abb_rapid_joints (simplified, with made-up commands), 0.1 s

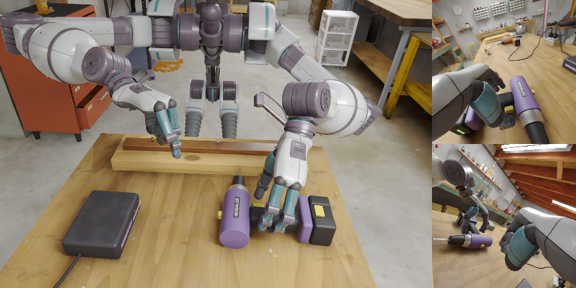R joints 137 50 -97 107 -114 23 -147, 843 -42 150, 40 38 -84, 60 59 55, 0, tips 30 55 100, 26 60 154, 9 54 93. L joints 98 40 -46 98 51 -74 53, 894 155 50, 11 -33 -94, -99 -7 -10, 82, tips 21 -7 153, 30 -109 155, 6 -110 154. Torso joints 284. Camera 1368 59 525, -83 -2 -56, -4 100 3
T_ROB_R: MoveAbsJ [136.8,50.3,-96.5,107.0,-113.8,22.9,-147.4], v10, fine, tool0;
T_ROB_R: g_MoveTo 0.0;
T_ROB_R: Set_thumb [29.8,54.5,99.9];
T_ROB_R: Set_index [26.1,59.5,153.6];
T_ROB_R: Set_middle [8.6,54.3,92.9];
T_ROB_L: MoveAbsJ [98.4,40.5,-46.5,98.4,50.5,-74.3,53.0], v10, fine, tool0;
T_ROB_L: g_MoveTo 82.3;
T_ROB_L: Set_thumb [21.3,-7.1,153.0];
T_ROB_L: Set_index [30.1,-109.5,154.7];
T_ROB_L: Set_middle [5.8,-110.2,154.3];
Set_torso [284.5];

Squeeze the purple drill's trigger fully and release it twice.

T_ROB_R: MoveAbsJ [136.8,50.3,-96.5,107.1,-113.9,22.9,-147.3], v10, fine, tool0;
T_ROB_R: Set_thumb [29.7,54.8,100.0];
T_ROB_R: Set_index [26.1,59.3,153.9];
T_ROB_R: Set_middle [8.8,54.3,93.1];
T_ROB_L: MoveAbsJ [100.4,41.5,-44.9,99.4,53.0,-77.1,52.4], v200, fine, tool0;
T_ROB_L: g_MoveTo 101.8;
T_ROB_L: Set_thumb [21.3,4.9,153.0];
T_ROB_L: Set_index [30.1,-120.5,154.7];
T_ROB_L: Set_middle [5.8,-121.2,154.3];
